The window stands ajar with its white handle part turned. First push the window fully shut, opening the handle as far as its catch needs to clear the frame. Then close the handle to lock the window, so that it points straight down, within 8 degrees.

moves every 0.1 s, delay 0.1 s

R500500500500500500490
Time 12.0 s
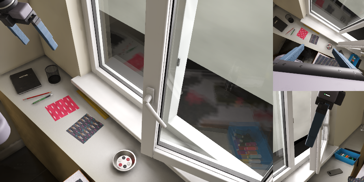C545 R416628441526594522589486456128e335595399

R505502496501500499500
R514506491502499496491
R526511484503499493500
R536515477505498491490
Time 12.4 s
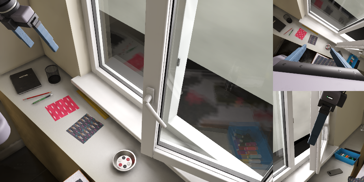C545 R420630438529593524589483457109e334595399

R541517473506498490500
R542517472506498489490
R542517472505498489500
R541517472505499489491
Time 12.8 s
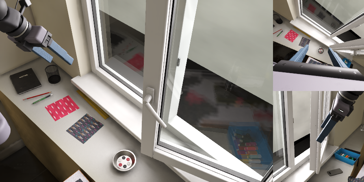C545 R438637426541585533587474458089e334595403

R541518471506499488500
R541517470506498488490
R541516470505498489500
R541516470505499489500
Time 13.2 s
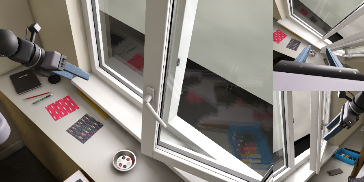C545 R455644414553574541583464458070e342595404

R540516470505499488500
R539516470506498488500
R540516470506498489500
R541517471505498489500
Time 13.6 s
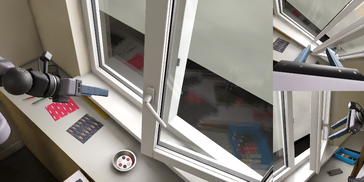C545 R473651400563560549577454456070e357596398

R541516472505499488500
R541515473506499488500
R541515475506498489500
R542516476505498489500
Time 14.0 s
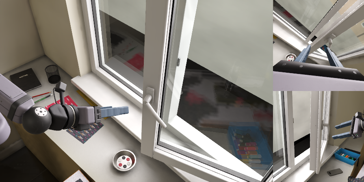C545 R491658388570545555571446454070e375603386

R540515480505499490500
R534512485505499491500
R526508490504500493500
R519506494502500495500
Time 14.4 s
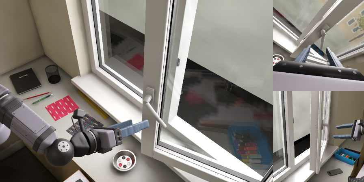C545 R507665380574531560564440452070e391618375

R512503497501500496500
hold
hold
hold
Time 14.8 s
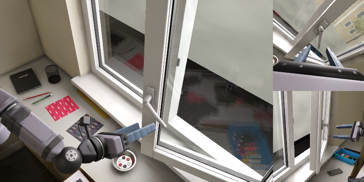C545 R511666378575527560561438451070e395624373

hold
R510504505500500500495
R519507510500500500488
R525511515500500499500
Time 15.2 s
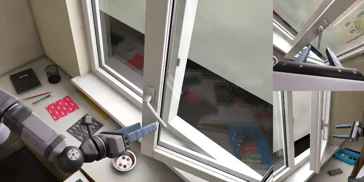C545 R514667380575527560561438451058e396625373

R528511518499500499494
R527510518
R523508516500501499494
R516506512
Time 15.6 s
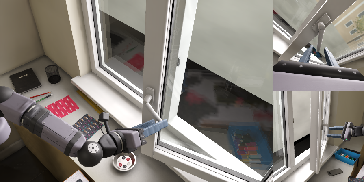C545 R525671387575527560561437452046e404634375

R511504508
R505502504500500500500
hold
hold
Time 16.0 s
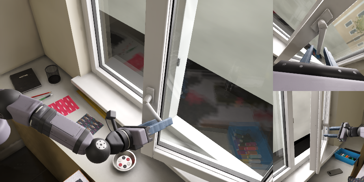C545 R529673390576526560560437451046e407638377

R500500500500500500460
R500500500500500500460
R500500500500500500475
hold
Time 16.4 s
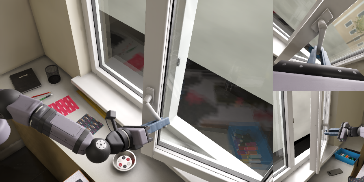C545 R529673390576526560560437451017e407638377

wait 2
R504496498499500497500
R509491496497500494500
R514483493495500489500
R520476490493501484500
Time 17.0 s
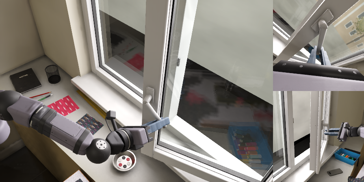C545 R529672391575526561560434454017e407640376

R520473489492502482500
R518472489494502482500
R516472490494502483500
R514471490495502483500
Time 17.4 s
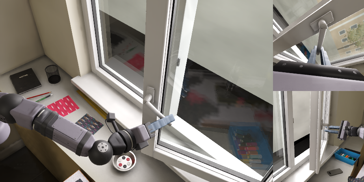C545 R534667389579516559544418463017e409643376

R513470491495502482500
R511469493495502482500
R512468498495503482500
R513467504494505482500
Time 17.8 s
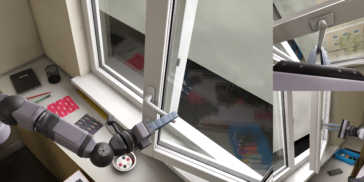C545 R536662388581505558526408472017e409644376

R515467513494507482500
R516467520494508482500
R519468526494509484500
R520471530495510487500
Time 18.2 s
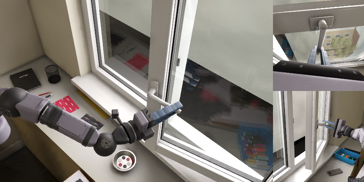C545 R541656395586494550505402479017e410641381

R520475530497510491500
R519478526498508493500
R517475521499507494500
R515476517499506494500
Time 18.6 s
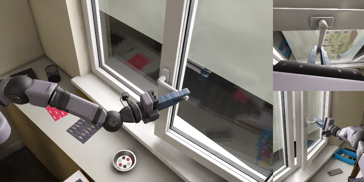C545 R549654408592492538498401483017e411638391

R512476513500505494500
R510477510500504494500
R507477506500503494500
R504477503500502494500
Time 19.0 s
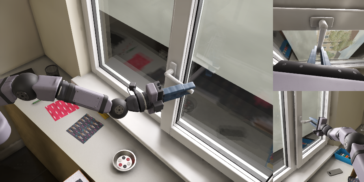C545 R555654415595492530497401484017e413641398

R503477501500501494500
R503477502499501494500
R504477503499502494500
R505477503
